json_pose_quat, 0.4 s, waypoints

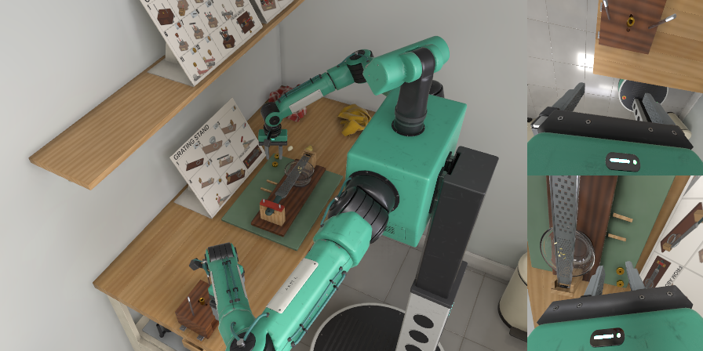R 621 -270 133, 0 0 -100, 89 46 0, 40. L 379 405 201, -1 0 -100, 1 -100 0, 110. Base. Camera -179 1010 1483, 40 -60 -69, -86 -51 -6
{"right": {"position": [0.621, -0.270, 0.133], "rotation": [0.001, -0.519, -0.855, 0.002], "gripper": 0.040}, "left": {"position": [0.379, 0.405, 0.201], "rotation": [0.001, 1.000, 0.004, -0.004], "gripper": 0.110}, "base": [0.000, 0.000, 0.000]}

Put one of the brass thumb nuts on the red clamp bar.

{"right": {"position": [0.645, -0.320, 0.073], "rotation": [-0.001, -0.296, -0.955, 0.000]}, "left": {"position": [0.379, 0.406, 0.201], "rotation": [0.000, 1.000, 0.000, -0.001]}}
